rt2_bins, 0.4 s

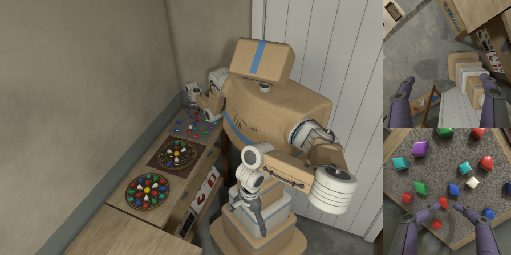R -8 -651 813, 0 0 -100, 98 -22 0, 26, tips 0 -21 146, 0 21 147. L 312 264 1110, 0 0 -100, 0 -100 0, 126, tips 0 75 146, 0 -74 147. Base. Camera 662 647 2001, -33 -68 -66, -84 52 -12

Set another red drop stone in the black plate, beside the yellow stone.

0 120 124 124 128 128 132 203 128 128 128 128 128 128 128 128 128 128 128 128 0 128 128 128 128 128 128 128 128 128
